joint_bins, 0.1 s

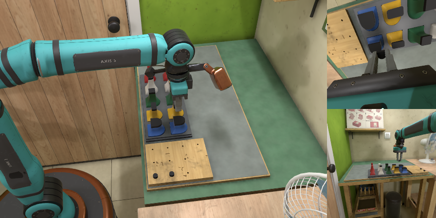R joints -10 -5 101 0 84 8, 599 91 117, 0 0 -100, -3 100 0, 20. Base. Camera 520 -623 823, 3 70 -71, 100 -8 -4

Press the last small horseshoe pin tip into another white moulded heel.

120 130 125 128 129 136 0 128 128 128
